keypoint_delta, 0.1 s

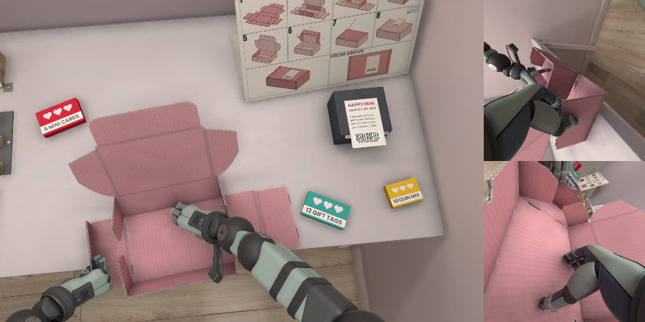R -99 972 108, -2 100 2, -90 -3 44, 80, tips 13 -7 103, 17 85 105, 3 86 105, -10 86 102. L -296 928 18, -20 81 55, -97 -11 -20, 0, tips 13 -25 104, 18 -35 103, 3 -36 105, -10 -38 102. Base. Camera 1785, 1 97 26, 100 -1 0

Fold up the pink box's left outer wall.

R502514499490498501517503487t502504500i500501500m501496502r500500500 L512511505487498497486500497t502482494i497507496m501504498r500501499 B500500500
